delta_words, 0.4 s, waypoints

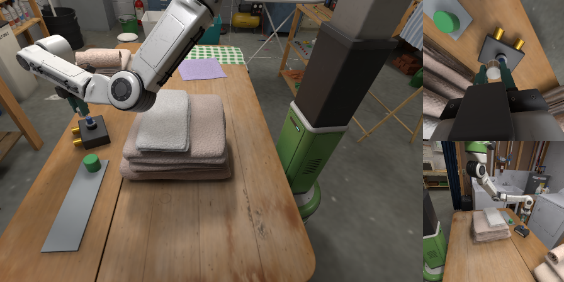R -459 529 690, 1 100 0, -89 1 45, 31. Base. Camera 693, 4 69 72, 100 -5 0

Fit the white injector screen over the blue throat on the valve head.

R left 7 down 18 away 34 tipaway 0 close 3 B500500500
